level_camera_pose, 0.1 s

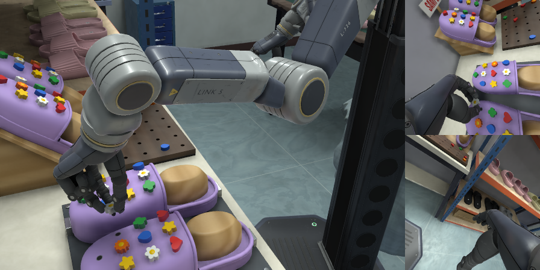R 201 511 1245, 0 100 0, -100 0 -9, 96, tips 15 -12 123, 21 106 124, 4 106 125, -13 107 122, -28 104 102. L -133 402 479, 19 98 -7, 84 -21 -50, 13, tips 15 -32 124, 24 -60 126, 6 -60 125, -10 -43 56, -22 -41 51. Base. Camera 523, 0 51 86, 100 -1 0
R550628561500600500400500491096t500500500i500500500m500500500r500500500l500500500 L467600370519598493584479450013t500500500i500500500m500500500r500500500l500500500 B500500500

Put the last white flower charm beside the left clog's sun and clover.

L467604366520598491584478450000t501490497i499507498m500502499l501500501
